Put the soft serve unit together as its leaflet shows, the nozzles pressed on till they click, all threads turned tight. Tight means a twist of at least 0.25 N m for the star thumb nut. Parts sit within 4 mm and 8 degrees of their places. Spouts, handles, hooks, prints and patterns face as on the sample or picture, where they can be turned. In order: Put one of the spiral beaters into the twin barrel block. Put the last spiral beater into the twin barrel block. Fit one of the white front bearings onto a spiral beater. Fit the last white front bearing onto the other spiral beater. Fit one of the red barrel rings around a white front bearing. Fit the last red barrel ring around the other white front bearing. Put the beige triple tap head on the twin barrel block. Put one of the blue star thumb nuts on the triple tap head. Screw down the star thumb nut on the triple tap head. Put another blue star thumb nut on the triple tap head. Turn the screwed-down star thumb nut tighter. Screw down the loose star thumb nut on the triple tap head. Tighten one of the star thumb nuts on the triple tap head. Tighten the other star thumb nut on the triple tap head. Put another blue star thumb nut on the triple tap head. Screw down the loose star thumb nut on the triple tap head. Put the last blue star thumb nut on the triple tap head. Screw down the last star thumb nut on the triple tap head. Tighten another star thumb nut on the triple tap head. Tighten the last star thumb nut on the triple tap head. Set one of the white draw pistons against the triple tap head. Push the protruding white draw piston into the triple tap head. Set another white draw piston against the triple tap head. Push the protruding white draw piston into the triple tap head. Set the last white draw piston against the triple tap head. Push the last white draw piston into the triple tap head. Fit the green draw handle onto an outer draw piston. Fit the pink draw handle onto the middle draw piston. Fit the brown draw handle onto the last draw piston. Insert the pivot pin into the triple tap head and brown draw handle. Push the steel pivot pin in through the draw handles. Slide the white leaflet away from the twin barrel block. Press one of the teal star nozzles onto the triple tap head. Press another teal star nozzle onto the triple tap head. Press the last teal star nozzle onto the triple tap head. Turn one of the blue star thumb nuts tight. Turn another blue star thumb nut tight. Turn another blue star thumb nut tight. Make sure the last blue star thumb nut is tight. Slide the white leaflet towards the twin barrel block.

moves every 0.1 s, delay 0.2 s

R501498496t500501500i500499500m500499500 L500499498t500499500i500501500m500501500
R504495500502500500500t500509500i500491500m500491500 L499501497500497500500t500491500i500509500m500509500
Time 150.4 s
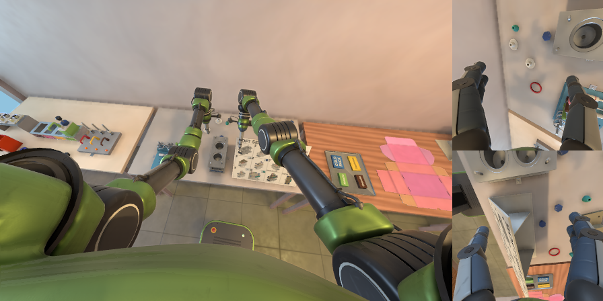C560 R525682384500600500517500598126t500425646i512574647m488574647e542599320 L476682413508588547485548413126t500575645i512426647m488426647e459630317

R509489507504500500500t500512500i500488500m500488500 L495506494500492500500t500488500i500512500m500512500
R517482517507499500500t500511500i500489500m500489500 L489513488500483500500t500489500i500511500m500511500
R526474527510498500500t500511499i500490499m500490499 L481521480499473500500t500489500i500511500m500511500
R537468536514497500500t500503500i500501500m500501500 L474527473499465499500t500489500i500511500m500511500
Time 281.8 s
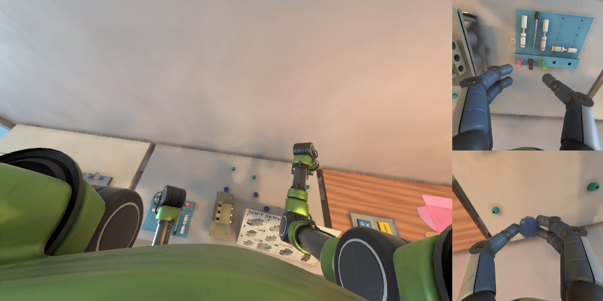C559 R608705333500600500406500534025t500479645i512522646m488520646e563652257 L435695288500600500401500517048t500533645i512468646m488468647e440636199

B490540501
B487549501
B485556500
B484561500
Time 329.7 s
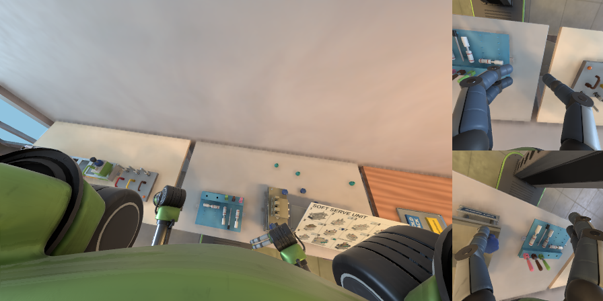C559 R548713251468594488412466468126t500426645i512573646m488573646e579629175 L435695288500600500401500517048t500533645i512468646m488468647e440636200

hold
hold
hold
R486500506
R475501512
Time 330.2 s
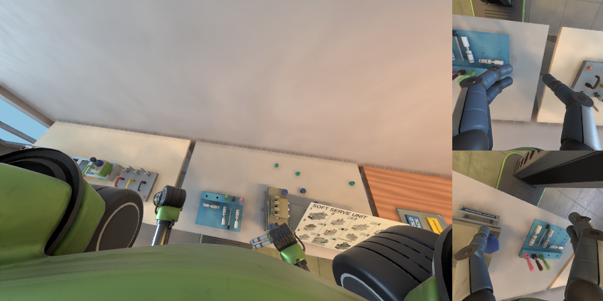C559 R548713251468594488412465468126t500426645i512573646m488573646e579629175 L435695288500600500401500517048t500533645i512468646m488468647e440636200

R472501522
R479500530
R494500536
R511500533t500494498
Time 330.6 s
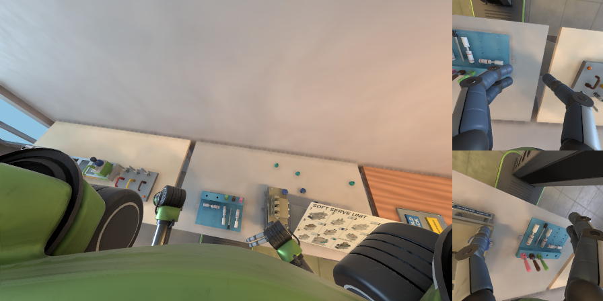C559 R543713254468594488411466469126t500429646i512573646m488573646e588632184 L435695288500600500401500517048t500533645i512468646m488468647e440636200

R525500520t500492497
R533500504500500499500t500491497
R531501485t500492497
R522501471t500494498
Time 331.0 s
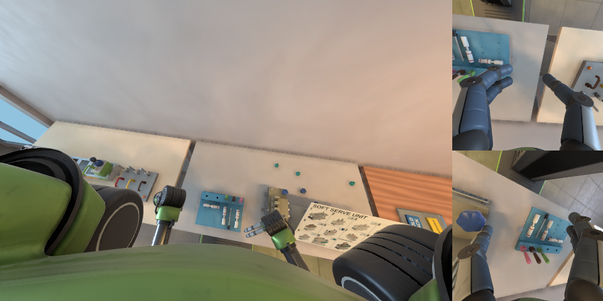C559 R544713263467594488412465468126t500430647i512573646m488573646e576638185 L435695288500600500401500517048t500533645i512468646m488468647e440636199

R504501467
R488500470
R476500482t500504502
R470500498t500507503
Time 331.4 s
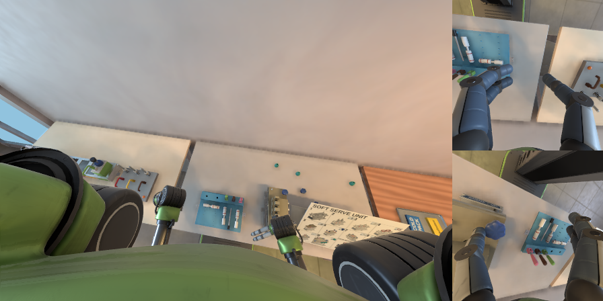C559 R550713258468594488412466468126t500420643i512573646m488573646e567633177 L435695288500600500401500517048t500533645i512468646m488468647e440636200

R473500516t500509504
R479500531t500508503
R493500538t500505502
R510501536t500497499
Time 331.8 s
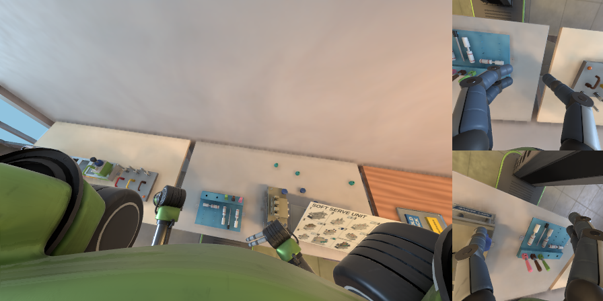C559 R543714254469594488411467470126t500424645i512573646m488573646e588633186 L434695288500600500401500517048t500533645i512468646m488468647e439636201

R526500519t500494498
R534500502t500492497
R530500483t500492497
R520501469t500492497
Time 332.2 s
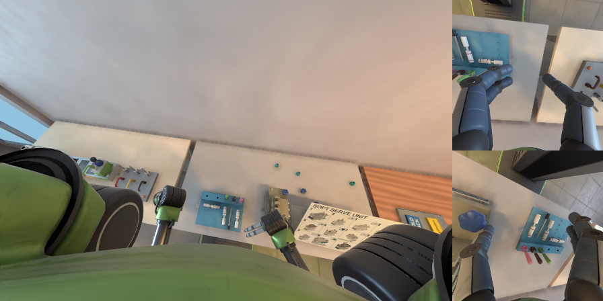C560 R544713263468594488412465469123t500432648i512573646m488573646e576638185 L435695288500600500401500517048t500533645i512468646m488468647e441636199

R502500466
R486500470
R475500484t500504501
R469500500t500506502
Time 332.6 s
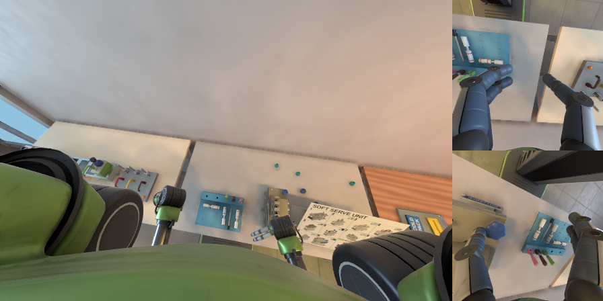C559 R550714258468594488412466468126t500420643i512573646m488573646e567633177 L435695288500600500401500517048t500533645i512468646m488468647e440636200

R473500518t500507503
R481500531t500506502
R495500538t500502501
R513501533
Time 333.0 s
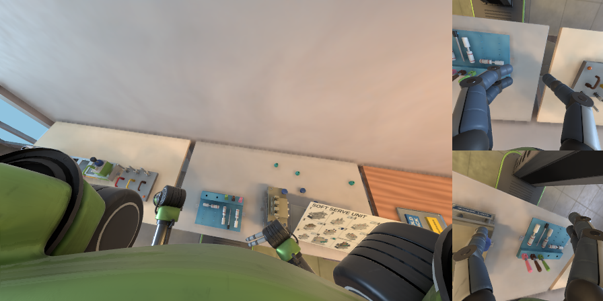C559 R543714254469594488411467470126t500426645i512573646m488573646e588633186 L435695288500600500401500517048t500533645i512468646m488468647e439636201

R527500518t500493498
R534500500t500492497
R529500482t500491497
R519501468
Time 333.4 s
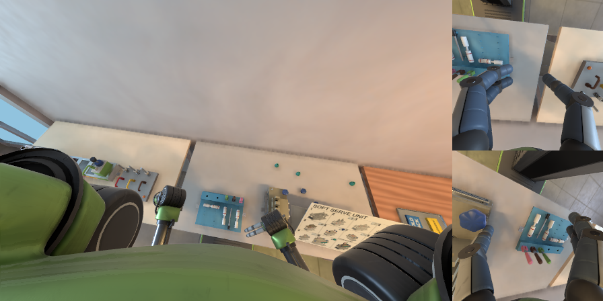C560 R544714263468594488412465468124t500432647i512573646m488573646e575638185 L435695288500600500401500517048t500533645i512468646m488468647e441636199

R501501466
R485501472
R475500485t500504502
R470500502t500506503
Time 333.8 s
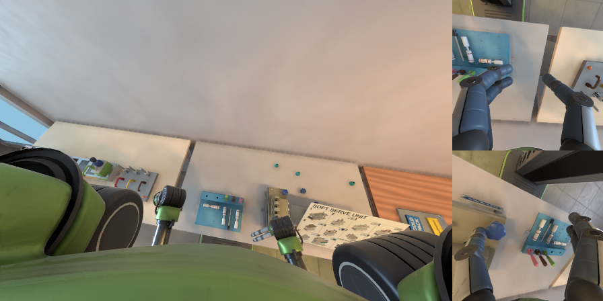C559 R550714257468594488412466468126t500420643i512573646m488573646e568633177 L435695288500600500401500517048t500533645i512468646m488468647e440636200

R473500519t500508503
R482500532t500506502
R494500539t500503501
R514500533t500496499
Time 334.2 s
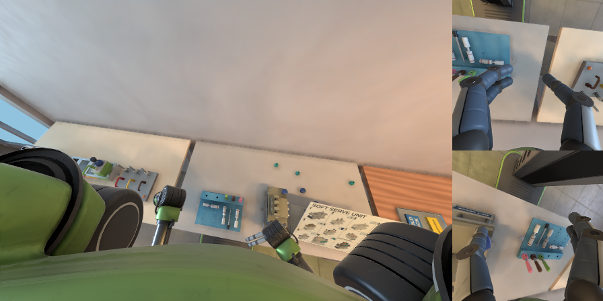C559 R543714254469594488410467470126t500425645i512573646m488573646e588633186 L435695288500600500401500517048t500533645i512468646m488468647e439636201

R522500521t500493498
R520500510t500492497
R513501503t500491496
Rt500492497
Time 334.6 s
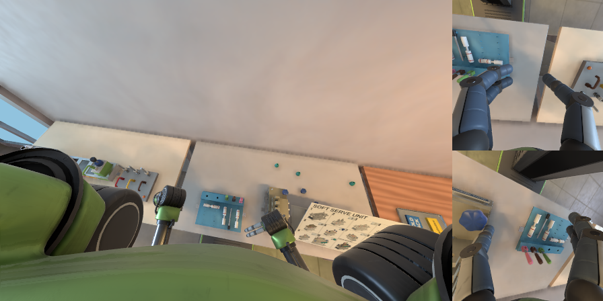C559 R544714264468594488412465469123t500433648i512573646m488573646e575638185 L435695288500600500401500517048t500533645i512468646m488468647e441636199

hold
hold
R501495506t500501500
R501490511t500506501i500495500m500495500
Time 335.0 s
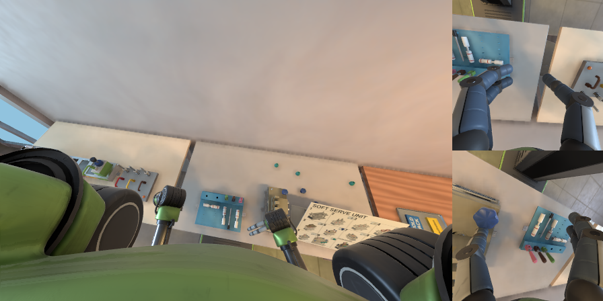C559 R547714265468594488412466468126t500423645i512573646m488573646e570638185 L435695288500600500401500517048t500533645i512468646m488468647e440636200

R501482513501500497500t500514501i500487500m500487500
R500477512502500494500t500514501m500487500
R505473514502499492500t500512500i500488500m500488500
R511474518503498492500t500511500i500488500m500488500
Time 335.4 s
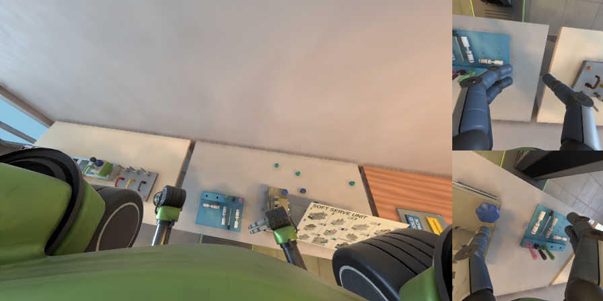C559 R547712267468594488411466468122t500428645i512567647m488567647e569639185 L435695288500600500401500517048t500533645i512468646m488468647e440636200

R519479523503497492500t500511500i500488500m500487500
R524485527503497493500t500511500i500488500m500488500
R527491528502497494500t500511500i500488500m500488500
R529495530502497495500t500511500i500488500m500488500
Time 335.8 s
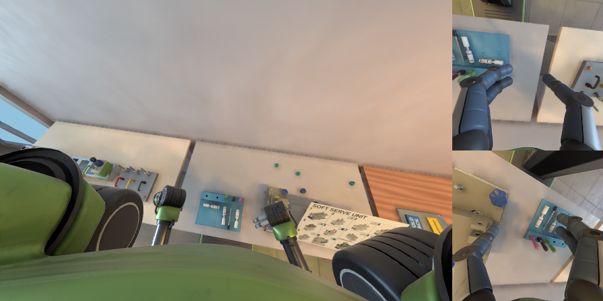C559 R550704272477597491410475465091t500444646i512552647m488552646e570641189 L435695288500600500401500517048t500533645i512468646m488468647e440636200

R530499529501497496500t500511500i500488500m500488500
R531501529501497496500t500511500i500488500m500488500
R531503529502497496500t500512500i500495500m500495500
R531504529502497496500t500510500i500495500m500495500
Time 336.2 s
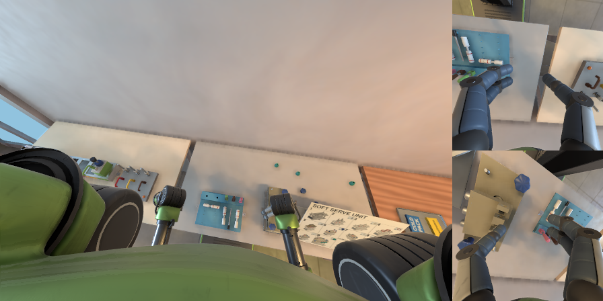C559 R559701281482598492410481462065t500457646i512539647m488538646e560645193 L435695288500600500401500517048t500533645i512468646m488468647e440636200

R530505529502497496500t500505500i500496500m500497500
R530505530502497496500t500503499
R530505530501497495500t500512497i500490498m500490498
R530506529501497495500t500505499i500497500m500497500
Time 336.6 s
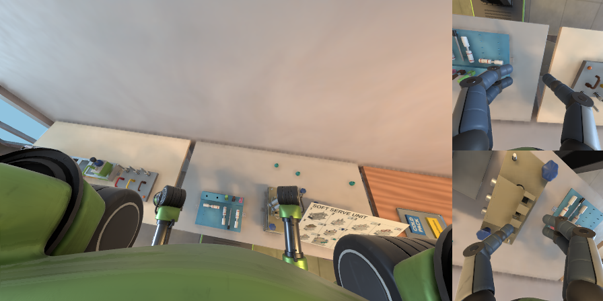C559 R569703290486599493410485459046t500468646i512532647m488531647e554648202 L435695288500600500401500517048t500533645i512468646m488468647e440636200

R529508529501497495500t500499500i500501500m500500501
R528510529502497494500m500504501
R525514528503496494500
R522519526504495494500
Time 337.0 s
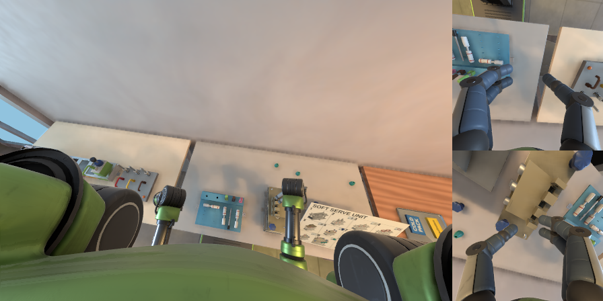C559 R579705300491599494411489456035t500474644i512526646m488526646e552651211 L435695288500600500401500517048t500533645i512468646m488468647e440636199

R516527520505494495500
R510532513505494496500
R505532506
R502528502
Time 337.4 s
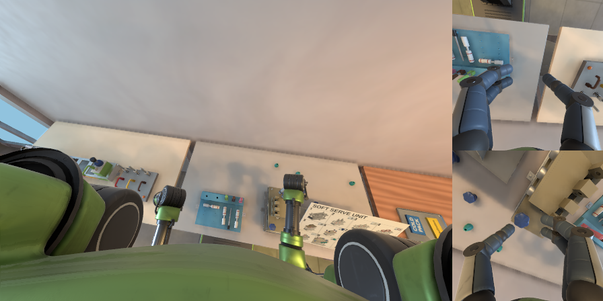C559 R587711308498600497413496451042t500470645i512529646m488529647e552653218 L435695288500600500401500517048t500533645i512468646m488468647e440636199

R500519500
R500510500501499500500
hold
hold
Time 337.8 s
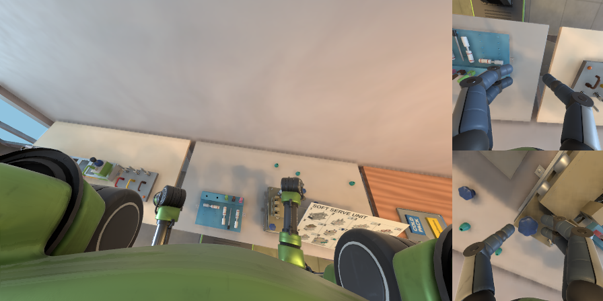C559 R588720310500600499415500448042t500470645i512529646m488529647e552653218 L435695288500600500401500517048t500533645i512468646m488468647e440636199

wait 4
R500500499
hold
hold
Rt500507500i500492500m500491500
Rt500511500i500488500m500488500
Rt500511500m500488500
